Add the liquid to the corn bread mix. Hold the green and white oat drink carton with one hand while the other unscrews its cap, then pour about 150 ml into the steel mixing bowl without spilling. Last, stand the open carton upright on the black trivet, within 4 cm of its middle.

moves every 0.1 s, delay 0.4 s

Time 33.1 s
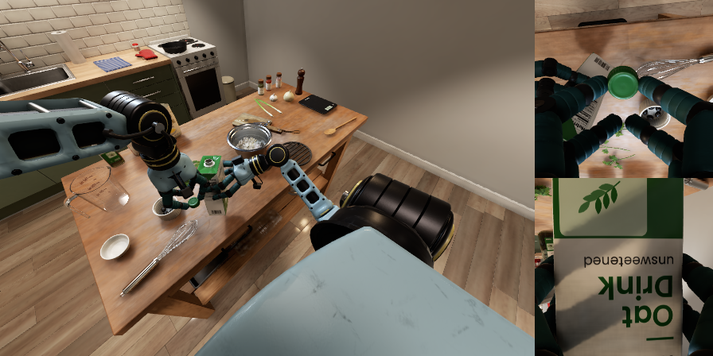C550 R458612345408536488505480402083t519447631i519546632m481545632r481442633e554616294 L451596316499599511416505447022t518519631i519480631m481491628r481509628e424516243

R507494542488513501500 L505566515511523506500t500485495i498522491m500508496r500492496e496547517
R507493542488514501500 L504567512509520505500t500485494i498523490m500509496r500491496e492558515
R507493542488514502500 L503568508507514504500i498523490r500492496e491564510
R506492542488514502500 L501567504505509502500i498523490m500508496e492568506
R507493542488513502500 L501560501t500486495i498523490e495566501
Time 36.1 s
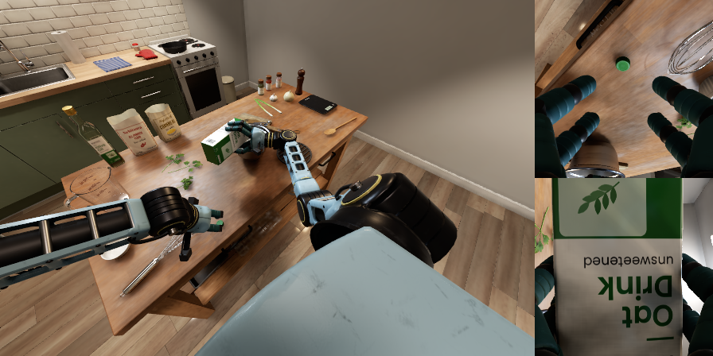C550 R464610394400497509504400506083t519447631i519546632m481545632r481443633e533609314 L454621309500594534400500499045t518531631i519469631m481470631r481530631e405538239

hold
R501497497
hold
hold
hold
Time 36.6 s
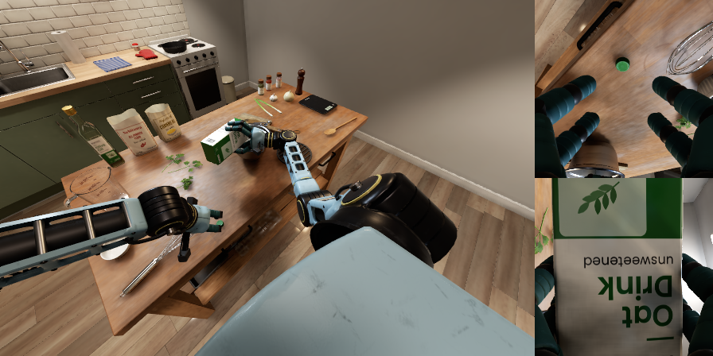C550 R464610394400497509503400506083t519447631i519546632m481545632r481443633e534609313 L454621308500594534400500499045t518531631i519469631m481470631r481530631e405538239

hold
hold
hold
hold
hold
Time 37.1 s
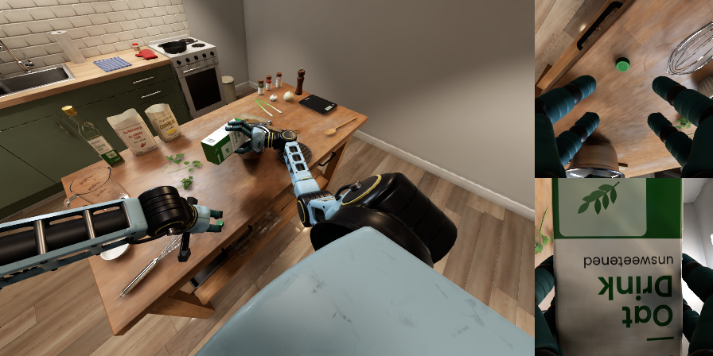C550 R464610394400497509503400506083t519447631i519546632m481545632r481443633e534609313 L454621308500594534400500499045t518531631i519469631m481470631r481530631e405538239

hold
hold
hold
hold
hold
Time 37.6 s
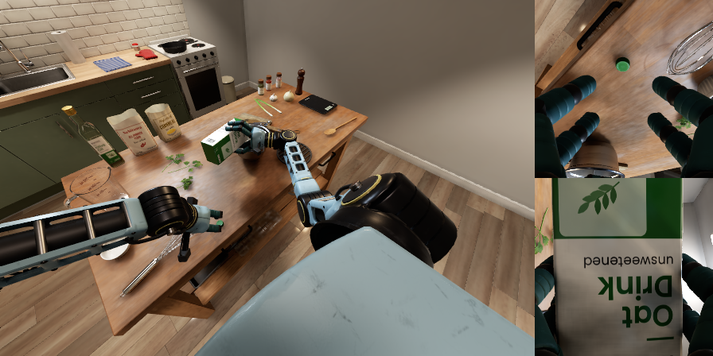C550 R464610394400497509503400505083t519447631i519546632m481545632r481443633e534609313 L454621308500594534400500499045t518531631i519469631m481470631r481530631e405538239

hold
hold
hold
hold
hold
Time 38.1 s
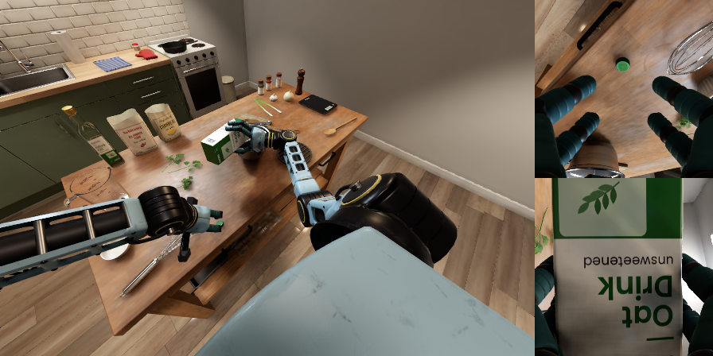C550 R464610394400497509503400506083t519447631i519546632m481545632r481443633e534609313 L454621308500594534400500499045t518531631i519469631m481470631r481530631e405538239

hold
R500497498498500501500
R500497499496500502500
R500497499495500503500
R501497499495500503500
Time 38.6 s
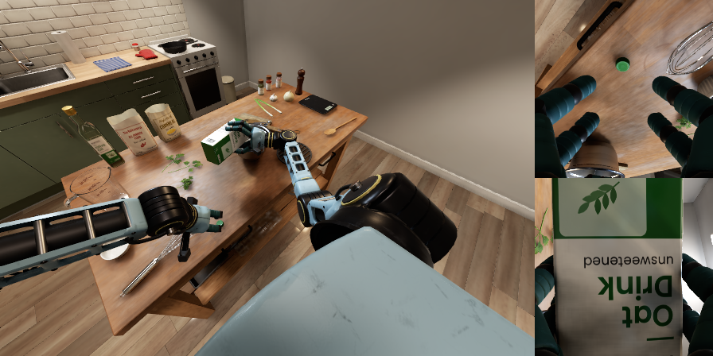C550 R464610394400497509503400506083t519447631i519546632m481545632r481443633e534609313 L454621309500594534400500499045t518531631i519469631m481470631r481530631e405538239

hold
hold
hold
hold
hold
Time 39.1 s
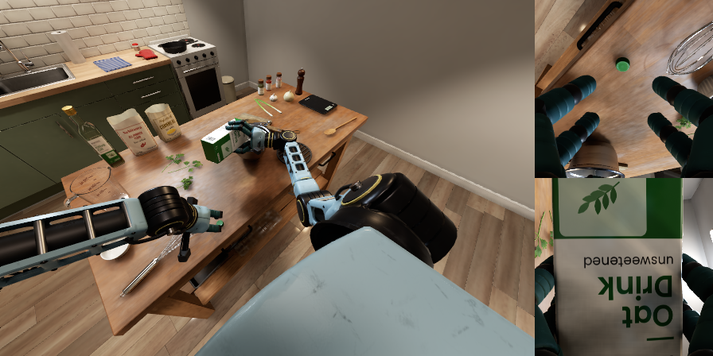C550 R464609394401495509506401511083t519447631i519546632m481545632r481443633e533609313 L454621309500594534400500499045t518531631i519469631m481470631r481530631e405538239

hold
hold
hold
hold
hold
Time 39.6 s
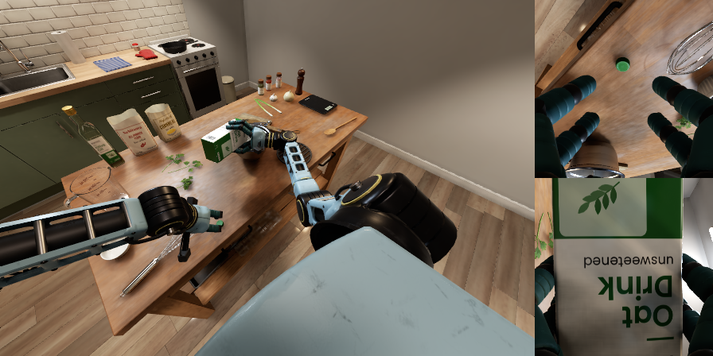C550 R464609394401494509507401512083t519447631i519546632m481545632r481443633e533609313 L454621308500594534400500499045t518531631i519469631m481470631r481530631e405538239

hold
hold
hold
hold
hold
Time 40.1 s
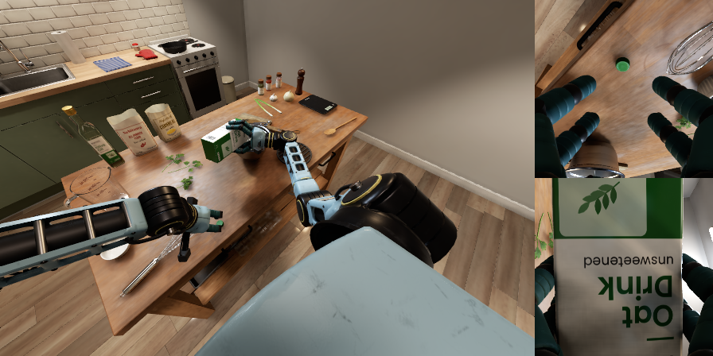C550 R464609394401494509507401512083t519447631i519546632m481545632r481443633e533609313 L454621309500594534400500499045t518531631i519469631m481470631r481530631e405538239

hold
hold
hold
hold
hold
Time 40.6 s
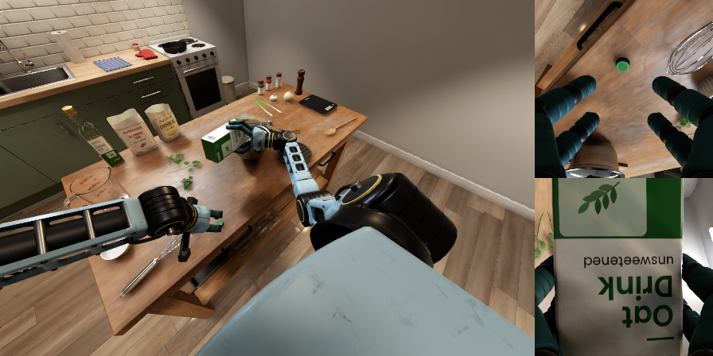C550 R464609394401494509507401512083t519447631i519546632m481545632r481443633e533609313 L454621309500594534400500499045t518531631i519469631m481470631r481530631e405538239

hold
hold
hold
hold
hold
